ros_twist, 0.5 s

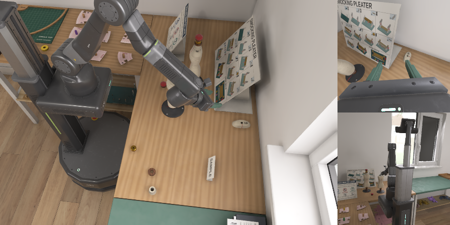R 676 -64 190, 67 43 -61, 54 -84 0, 65. Base. Camera 541 -737 1096, -5 54 -84, 99 11 1

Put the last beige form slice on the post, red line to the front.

twist: {linear: {x: 0.193, y: -0.004, z: -0.192}, angular: {x: 0.05, y: -0.14, z: -0.79}}
gripper: {position: 0.065}
cmd_vel: {linear: {x: 0.000, y: 0.000}, angular: {z: 0.000}}
